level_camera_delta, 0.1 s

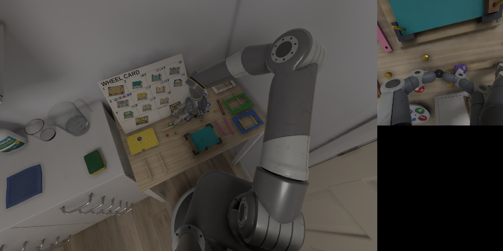R 37 848 509, 0 100 0, -98 0 -20, 13, tips 0 -21 158, 30 121 160, 0 15 160, -30 122 159. Base. Head 20 62. Camera 861, 0 88 47, 100 0 0

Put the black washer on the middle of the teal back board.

R500489499500501500487t500503499i500493505m500496499r500492506 B500500500
